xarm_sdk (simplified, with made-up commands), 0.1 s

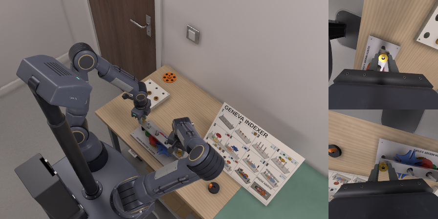R 381 -137 111, 0 0 -100, -31 95 0, 25. L 379 132 110, 0 0 -100, 96 27 0, 25. Base. Camera -132 -559 1292, 43 44 -79, 72 -69 0
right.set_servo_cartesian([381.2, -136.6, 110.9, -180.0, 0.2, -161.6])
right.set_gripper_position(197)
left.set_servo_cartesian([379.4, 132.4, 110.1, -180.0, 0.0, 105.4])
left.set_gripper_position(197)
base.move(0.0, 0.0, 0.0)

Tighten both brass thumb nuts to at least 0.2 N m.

right.set_servo_cartesian([381.5, -137.4, 111.3, -180.0, 0.2, -189.6])
right.set_gripper_position(4)
left.set_servo_cartesian([379.7, 133.0, 109.5, -179.9, 0.0, 77.4])
left.set_gripper_position(0)
base.move(0.0, -0.1, 0.0)
